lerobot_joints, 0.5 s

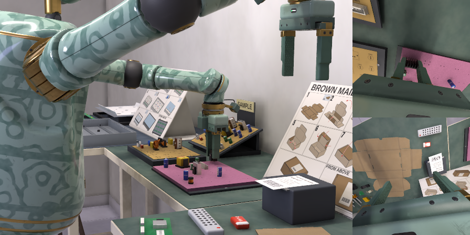R joints 139 58 -109 78 -126 138 147, 508 -425 322, 0 0 -100, 0 100 0, 110. L joints 90 34 -86 85 114 -105 -90, 562 186 45, 0 0 -100, 10 -99 0, 29. Torso joints 265. Base. Camera 26 -1262 374, 28 95 -14, 96 -28 0
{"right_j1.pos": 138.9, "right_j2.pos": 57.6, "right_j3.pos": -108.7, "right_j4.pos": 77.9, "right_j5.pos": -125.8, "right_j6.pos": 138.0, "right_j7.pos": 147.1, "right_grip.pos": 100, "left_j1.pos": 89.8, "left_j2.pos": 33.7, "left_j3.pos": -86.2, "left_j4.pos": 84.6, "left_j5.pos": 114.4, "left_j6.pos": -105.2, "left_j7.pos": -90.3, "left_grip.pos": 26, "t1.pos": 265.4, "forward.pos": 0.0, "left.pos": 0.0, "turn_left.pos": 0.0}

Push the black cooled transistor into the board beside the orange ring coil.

{"right_j1.pos": 139.0, "right_j2.pos": 57.6, "right_j3.pos": -108.7, "right_j4.pos": 78.0, "right_j5.pos": -125.8, "right_j6.pos": 138.1, "right_j7.pos": 147.1, "right_grip.pos": 100, "left_j1.pos": 92.9, "left_j2.pos": 41.6, "left_j3.pos": -86.1, "left_j4.pos": 93.9, "left_j5.pos": 118.8, "left_j6.pos": -108.2, "left_j7.pos": -87.4, "left_grip.pos": 0, "t1.pos": 265.4, "forward.pos": -0.1, "left.pos": -0.1, "turn_left.pos": 0.0}
